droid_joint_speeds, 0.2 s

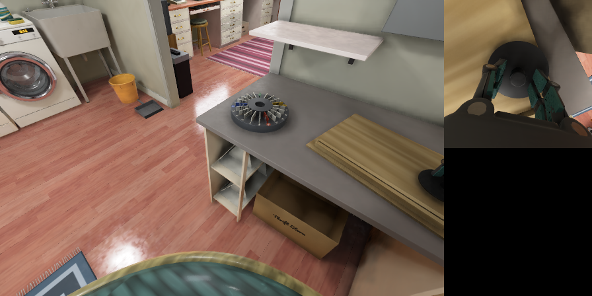R joints 123 53 58 105 107 80 109, 743 -302 806, 0 0 -100, -90 -44 0, 54. Torso joints 395. Camera 138 45 1248, 58 40 -71, 56 -83 -1

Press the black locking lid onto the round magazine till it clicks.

[-0.02, 0.00, -0.02, 0.01, -0.02, -0.03, 0.01, 0.52, 0.000]
